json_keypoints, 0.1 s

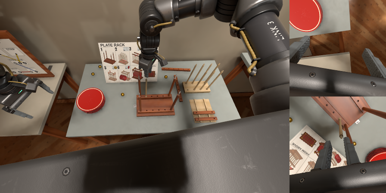R 520 -106 1079, 1 0 -100, -78 63 0, 26. L 402 381 1133, 0 0 -100, -87 50 0, 110. Base. Head -11 61. Camera 114 -11 1573, 47 -9 -88, -18 -98 0
{"right": {"points": [519.7, -105.8, 1198.8, 538.1, -120.3, 1078.9, 502.8, -91.5, 1078.7]}, "left": {"points": [401.2, 381.1, 1252.7, 345.2, 413.6, 1132.5, 457.8, 348.7, 1132.8]}, "base": [0.0, 0.0, 0.000], "head": [-0.186, 1.069]}

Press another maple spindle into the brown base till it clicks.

{"right": {"points": [530.2, -151.3, 1207.7, 547.0, -166.3, 1087.7, 511.7, -137.6, 1087.7]}, "left": {"points": [401.4, 380.4, 1252.7, 345.4, 412.9, 1132.6, 458.1, 348.1, 1132.8]}, "base": [0.1, 0.0, 0.000]}
